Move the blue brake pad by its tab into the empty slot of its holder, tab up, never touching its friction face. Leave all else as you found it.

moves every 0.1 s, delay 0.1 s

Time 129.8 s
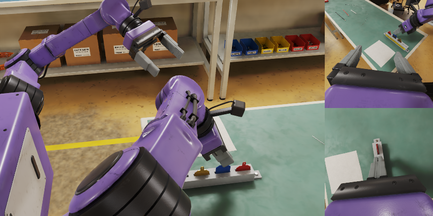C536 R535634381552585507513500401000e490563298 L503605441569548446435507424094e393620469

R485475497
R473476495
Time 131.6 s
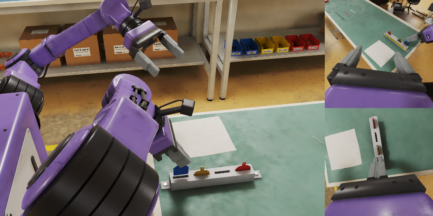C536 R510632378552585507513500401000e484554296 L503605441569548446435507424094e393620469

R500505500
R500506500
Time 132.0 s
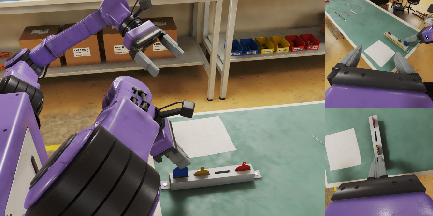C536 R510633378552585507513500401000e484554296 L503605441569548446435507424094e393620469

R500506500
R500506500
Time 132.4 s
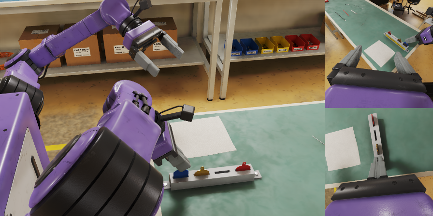C536 R510635378552585507513500401000e484555297 L503605441569548446435507424094e393620469

R500506500
R500506500
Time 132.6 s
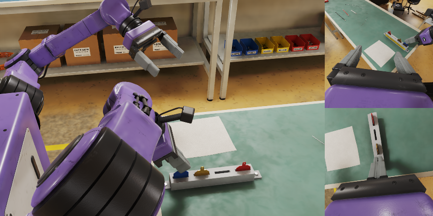C536 R510636378552585507513500401000e485555297 L503605441569548446435507424094e393620469

hold
hold
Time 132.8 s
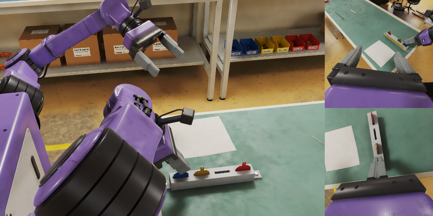C536 R510637378552585507513500401000e485556297 L503605441569548446435507424094e393620469

hold
R500501500500500500526
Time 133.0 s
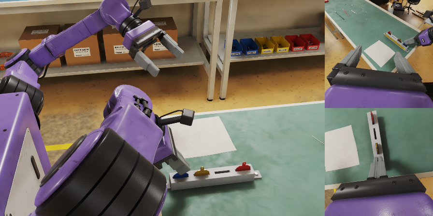C536 R510637378552585507513500401000e485556297 L503605441569548446435508424094e393620469

hold
R500501500
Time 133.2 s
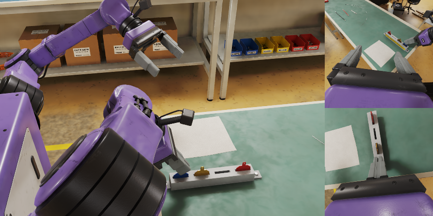C536 R510638378552585507513500401015e485556297 L503605441569548446435508424094e393620469

hold
R499497499500500500540
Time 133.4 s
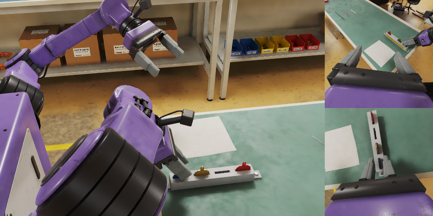C536 R510638378552585507513500401026e485556298 L503605441569548446435507424094e393620469

R497492499500500500540
R495484499500500500537
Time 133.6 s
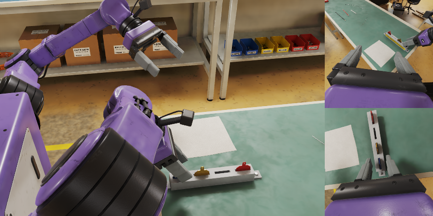C536 R510638378552585507513500401057e485556298 L503605441569548446435507424094e393620469

R492477499
R488469498
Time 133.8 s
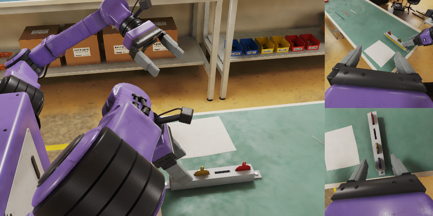C536 R509636377552585507513500401072e484555297 L504605441569548446435507424094e393620469

R484462497
R482459497
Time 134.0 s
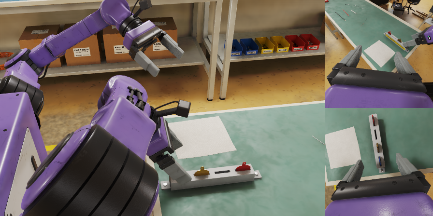C536 R508631377552585507513500401094e483553295 L503605441569548446435507424094e393620469

R483461497
R486468498
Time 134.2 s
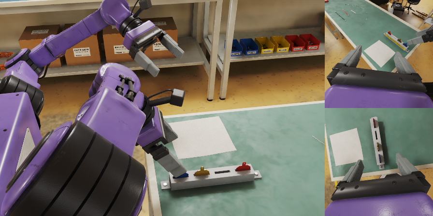C536 R504623377552585507513500401094e480550293 L503605441569548446435507424094e393620469

R489476498
R493484499
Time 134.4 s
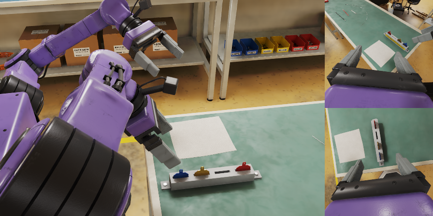C536 R502617376552585507513500401094e478548292 L503605441569548446435507424094e393620469

hold
R499497500
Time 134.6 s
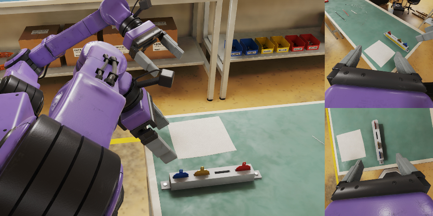C536 R500614376552585507513500401094e477547291 L503605441569548446435507424094e393620469

hold
hold
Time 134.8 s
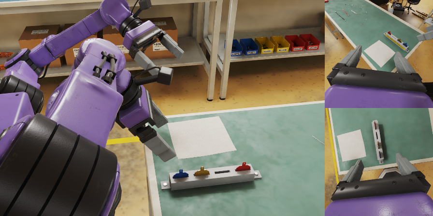C536 R500613376552585507513500401094e477547291 L503605441569548446435507424094e393620469

hold
hold
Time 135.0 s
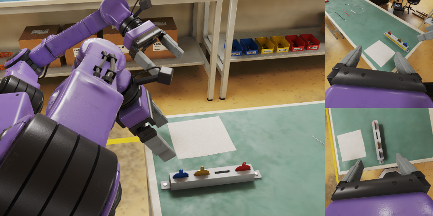C536 R500613376552585507513500401094e477547291 L503605441569548446435507424094e393620469

hold
hold
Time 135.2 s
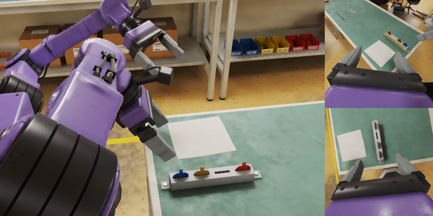C536 R500613376552585507513500401094e477547291 L503605441569548446435507424094e393620469

hold
hold
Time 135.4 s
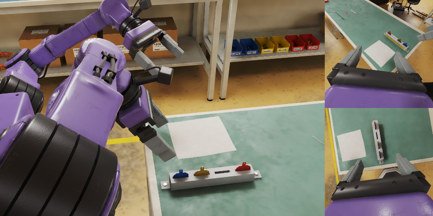C536 R500613376552585507513500401094e477547291 L503605441569548446435507424094e393620469

done
